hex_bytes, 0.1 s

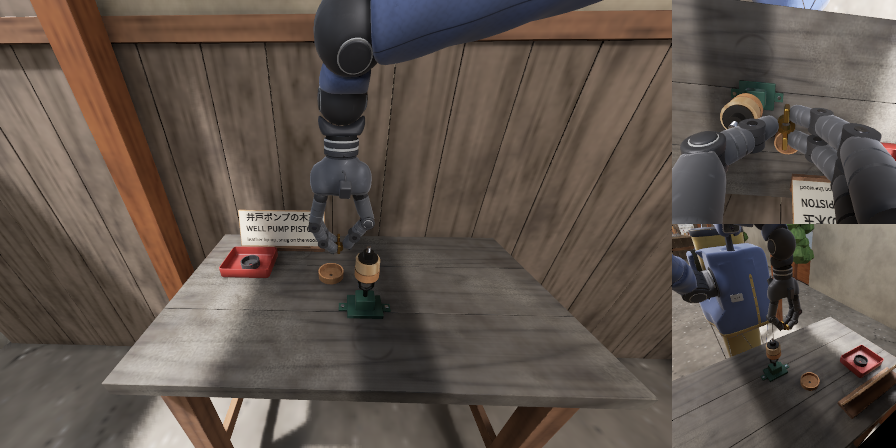R 7 273 426, -1 100 1, -100 -1 -1, 9, tips 0 -18 176, 15 14 178, -15 14 178. Camera 494, 0 48 88, 100 0 0

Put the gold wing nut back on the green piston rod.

7CC7277E48008007FFFFF800800800800800800800800800
